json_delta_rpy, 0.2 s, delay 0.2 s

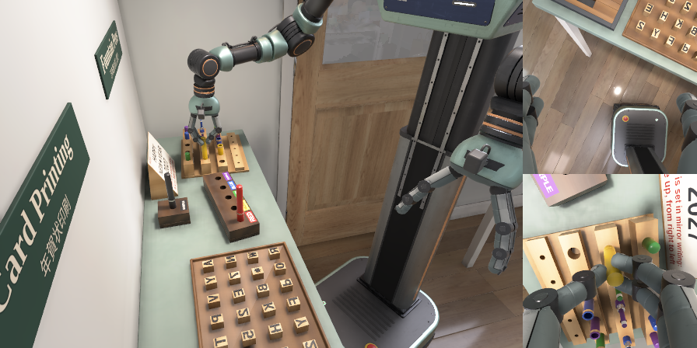R 423 -459 117, 7 -4 -100, 83 -55 8, 2, tips 0 -10 144, 12 10 145, -12 10 146. L 401 266 268, 37 0 -93, 0 -100 0, 126, tips 0 75 145, 12 -74 147, -12 -74 147. Base. Camera 850 393 625, -50 -66 -56, -80 60 0

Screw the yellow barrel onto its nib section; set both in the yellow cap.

{"right": {"position": {"x": 1.4, "y": -0.4, "z": -2.2}, "rotation": {"roll": -0.3, "pitch": 0.4, "yaw": -21.6}, "grip": 0.00}}
